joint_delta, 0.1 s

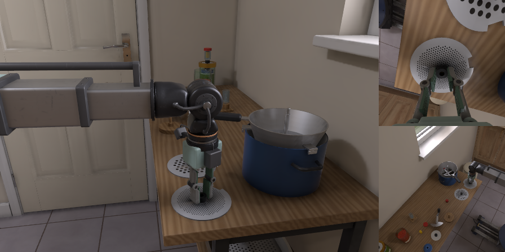R joints 3 89 121 99 0 -89 -118, 729 -32 22, 0 0 -100, 91 42 0, 24. Torso joints 551. Base. Camera 607 -579 418, 16 91 -38, 99 -17 0

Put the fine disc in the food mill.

R500503500500500496500478 B500500500
